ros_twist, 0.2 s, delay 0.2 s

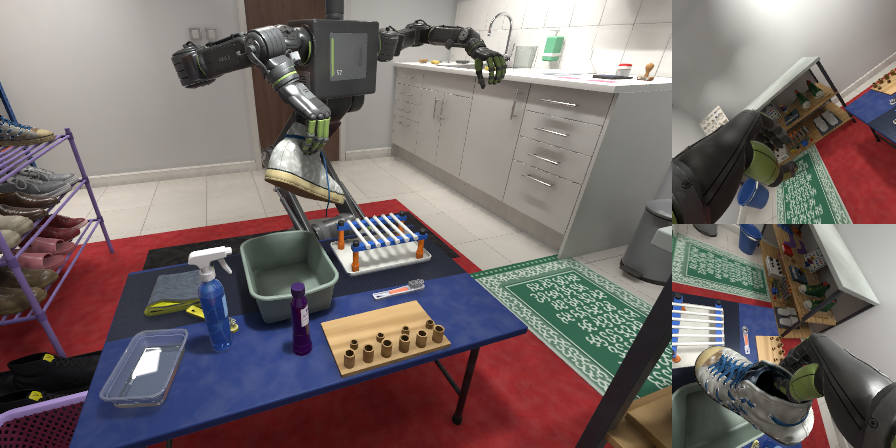R 471 -405 421, -9 -5 -99, 84 54 -10, 0, tips 14 38 124, 20 53 125, 3 51 124, -12 47 120, -28 50 110. L 394 412 501, 36 -14 -92, -85 35 -39, 30, tips 15 -24 124, 21 -69 126, 4 -70 125, -13 -71 121, -27 -72 110. Base. Camera 1112 -828 631, -70 54 -47, 61 79 0

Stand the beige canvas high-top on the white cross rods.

right_twist: {linear: {x: -0.010, y: 0.254, z: 0.000}, angular: {x: 0.00, y: 0.10, z: -0.65}}
right_gripper: {position: 0.000}
right_thumb: {thumb_x: 0.000, thumb_y: 0.000, thumb_z: 0.000}
right_index: {index_x: 0.000, index_y: 0.000, index_z: 0.000}
right_middle: {middle_x: 0.000, middle_y: 0.000, middle_z: 0.000}
right_ring: {ring_x: 0.000, ring_y: 0.000, ring_z: 0.000}
right_little: {little_x: 0.000, little_y: 0.000, little_z: 0.000}
left_twist: {linear: {x: 0.002, y: 0.002, z: -0.001}, angular: {x: 0.00, y: 0.00, z: 0.00}}
left_gripper: {position: 0.031}
left_thumb: {thumb_x: 0.000, thumb_y: 0.000, thumb_z: 0.000}
left_index: {index_x: 0.000, index_y: 0.000, index_z: 0.000}
left_middle: {middle_x: 0.000, middle_y: 0.000, middle_z: 0.000}
left_ring: {ring_x: 0.000, ring_y: 0.000, ring_z: 0.000}
left_little: {little_x: 0.000, little_y: 0.000, little_z: 0.000}
cmd_vel: {linear: {x: 0.000, y: 0.000}, angular: {z: 0.00}}
